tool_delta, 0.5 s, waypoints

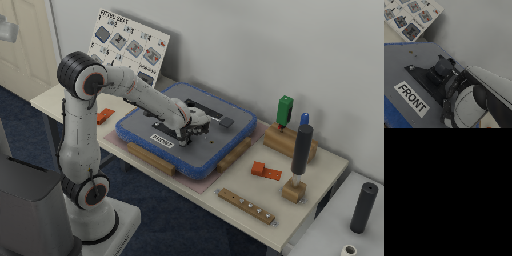R -9 1223 1409, 3 100 10, 42 -10 90, 0, tips 24 51 154, 26 81 157, 9 63 91, -15 60 81, -31 59 74. Base. Camera 1298, 0 64 77, 100 0 0

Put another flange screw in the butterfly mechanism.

R500500500500500500506t500496500i499505500m500498513r500498507l501496506 B500500500
